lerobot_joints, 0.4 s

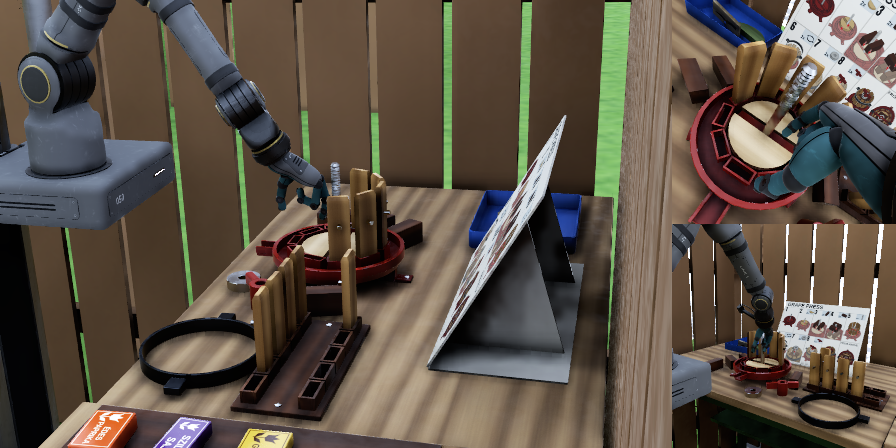R joints 12 29 2 115 57 20 -57, 492 -2 127, -18 27 -95, 98 1 -18, 39, tips 12 4 104, 13 74 105, 5 36 58. Torso joints 577. Base. Camera 984 -1471 670, -27 90 -35, 96 27 -4
{"j1.pos": 11.9, "j2.pos": 29.1, "j3.pos": 1.6, "j4.pos": 114.8, "j5.pos": 57.4, "j6.pos": 20.3, "j7.pos": -56.5, "grip.pos": 48, "thumb_x.pos": 12.2, "thumb_y.pos": 4.2, "thumb_z.pos": 104.4, "index_x.pos": 12.8, "index_y.pos": 74.4, "index_z.pos": 105.1, "middle_x.pos": 5.3, "middle_y.pos": 36.3, "middle_z.pos": 58.2, "t1.pos": 576.8, "forward.pos": 0.0, "left.pos": 0.0, "turn_left.pos": 0.0}

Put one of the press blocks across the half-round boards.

{"j1.pos": 10.3, "j2.pos": 26.4, "j3.pos": 0.6, "j4.pos": 116.7, "j5.pos": 55.9, "j6.pos": 20.8, "j7.pos": -54.0, "grip.pos": 48, "thumb_x.pos": 13.0, "thumb_y.pos": 4.6, "thumb_z.pos": 104.4, "index_x.pos": 12.8, "index_y.pos": 74.9, "index_z.pos": 104.9, "middle_x.pos": 5.3, "middle_y.pos": 36.3, "middle_z.pos": 62.2, "t1.pos": 576.8, "forward.pos": 0.0, "left.pos": 0.1, "turn_left.pos": 0.0}
